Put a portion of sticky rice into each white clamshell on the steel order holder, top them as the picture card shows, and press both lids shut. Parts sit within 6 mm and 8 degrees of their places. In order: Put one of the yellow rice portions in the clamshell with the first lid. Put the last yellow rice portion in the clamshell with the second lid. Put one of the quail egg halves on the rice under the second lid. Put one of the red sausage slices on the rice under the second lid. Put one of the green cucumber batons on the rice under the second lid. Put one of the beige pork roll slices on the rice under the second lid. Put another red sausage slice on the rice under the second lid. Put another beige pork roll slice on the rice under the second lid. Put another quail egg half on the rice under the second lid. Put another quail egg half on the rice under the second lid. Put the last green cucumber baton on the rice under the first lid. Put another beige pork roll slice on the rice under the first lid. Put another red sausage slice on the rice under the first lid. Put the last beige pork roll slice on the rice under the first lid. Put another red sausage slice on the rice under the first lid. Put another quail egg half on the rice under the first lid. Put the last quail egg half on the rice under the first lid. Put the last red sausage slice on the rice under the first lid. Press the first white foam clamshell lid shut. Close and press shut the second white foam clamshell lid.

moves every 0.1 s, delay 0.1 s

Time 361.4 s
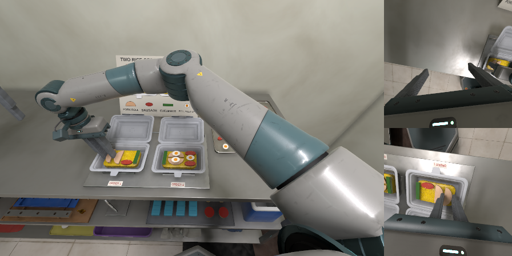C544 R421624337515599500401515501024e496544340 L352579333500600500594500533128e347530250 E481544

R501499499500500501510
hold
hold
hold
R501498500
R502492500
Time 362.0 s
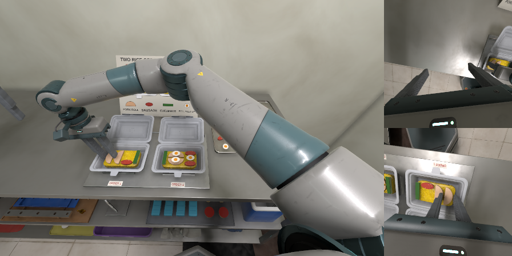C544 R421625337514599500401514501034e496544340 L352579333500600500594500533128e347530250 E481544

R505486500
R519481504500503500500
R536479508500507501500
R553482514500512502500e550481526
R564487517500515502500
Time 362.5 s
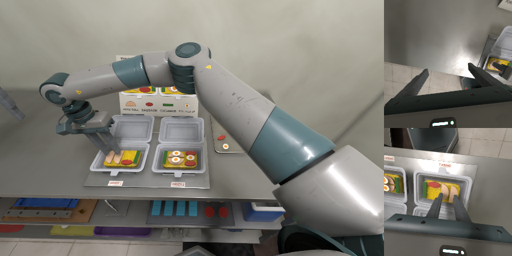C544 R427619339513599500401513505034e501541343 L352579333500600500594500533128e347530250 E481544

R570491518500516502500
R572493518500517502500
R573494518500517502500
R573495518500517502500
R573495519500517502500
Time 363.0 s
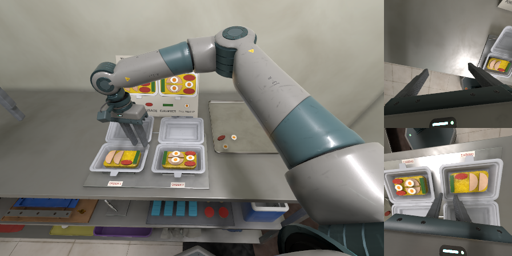C544 R453616346509600498404509527034e528535354 L352579333500600500594500533128e346530250 E481544

R574495519500517502500e575495508
R573495519500518502500
R573495519500518501500
R573495519500517501500
R573495519501517501500
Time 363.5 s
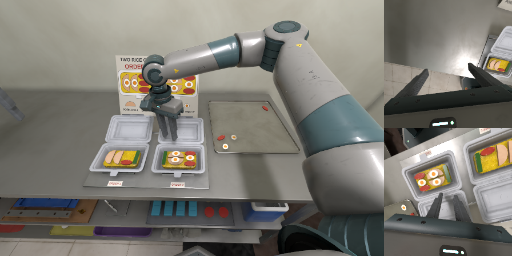C544 R481614354506600497413506549034e559532357 L352579333500600500594500533128e346530250 E481544

R573495519501517501500e574499487
R573495519501517501500
R573496519501517501500
R573498519502517502500
R572504519502517501500
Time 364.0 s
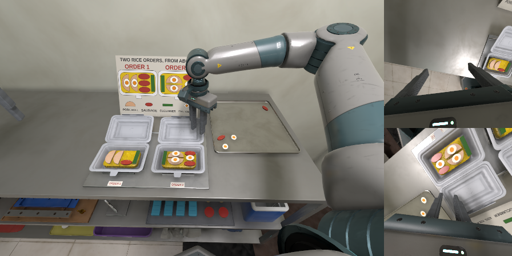C544 R509613362503600497426504567034e588533352 L352579333500600500594500533128e346530250 E481544

R570511518502517501500e560513474
R558524515502516501500
R544535511502515501500
R527536506501511500500
R514530503501507500500
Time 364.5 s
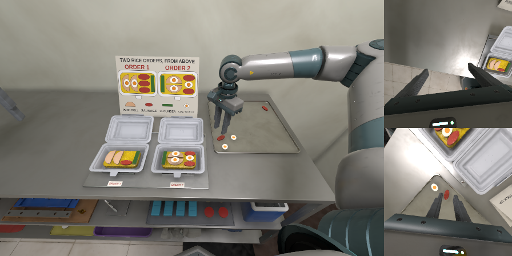C544 R532621369500600500443500582034e611539343 L351579333500600500594500533128e346530250 E481544

R505519501
hold
R501503499500501500500
R500500499
hold
R500499499
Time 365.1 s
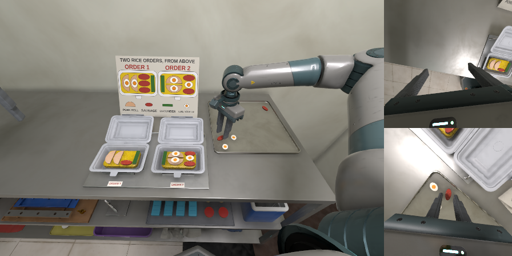C544 R535627369500600500447500585034e614543342 L351579333500600500594500533128e346530250 E481544

hold
hold
R500499499
hold
R499499499
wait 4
R501502499500500500495
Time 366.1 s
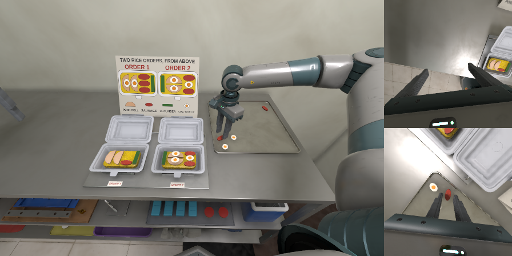C544 R534627369500600500447500585034e613543343 L351579333500600500594500533128e346530250 E481544

R501505499
R501510499
R500514499
R500514499
R500511499
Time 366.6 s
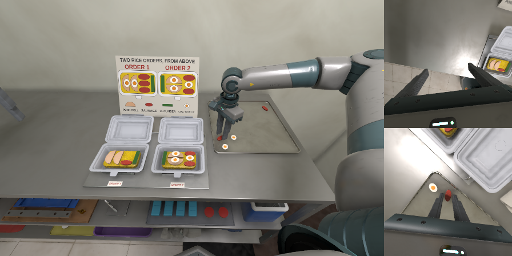C544 R534630369500600500447500585029e613544343 L351579333500600500594500533128e346530250 E481544

R500506500
hold
hold
hold
hold
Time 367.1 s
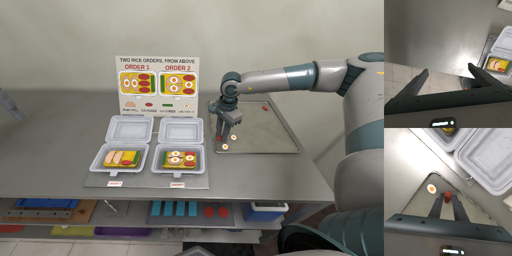C544 R534633369500600500447500585029e613546343 L351579333500600500594500533128e346530250 E481544

R501499499500499500497
R501499499500499500496
hold
R500499499500500500497
hold
R500499499501500500497
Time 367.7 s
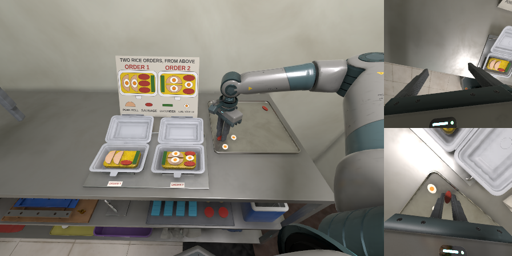C544 R534633369500600500446500584022e613546343 L351579333500600500594500533128e346530250 E481544

hold
hold
hold
hold
R501493499
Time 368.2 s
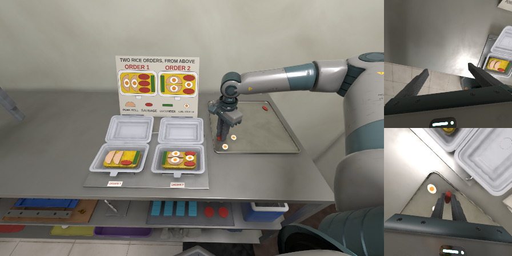C544 R534633369500600500446500584020e613546343 L351579333500600500594500533128e346530250 E481544

R500485499500501500500e498491500
R499469499500503500500e500484498
R496456498500505500500e498478498
R483449493500508500500e488475503
R468452488499509500500e475474510
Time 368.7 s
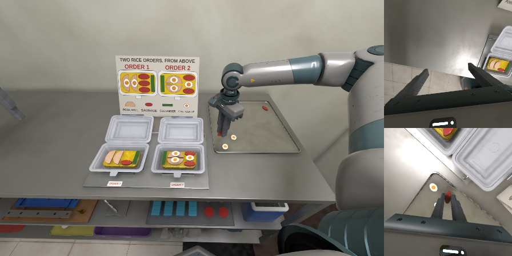C544 R533623369500600501449499586020e613542342 L351579333500600500594500533128e346530250 E481544

R452465482499510500500e460477518
R440479479500511500500e448481523
R434492476500511500500e440486525
R431499475500511500500e436489524
R431502475500511500500
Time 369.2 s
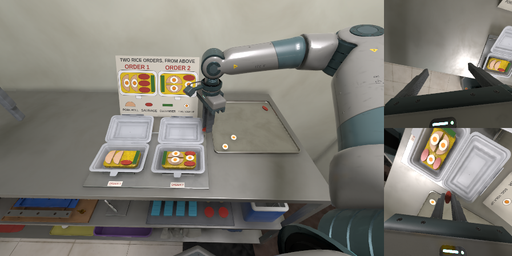C544 R511613361500600500463500593020e594532350 L351579333500600500594500533128e346530250 E481544

R431503475500511501500
R431504475500511501500
R431504475500511501500
R431504475500511501500e427497508
R431504475500511501500
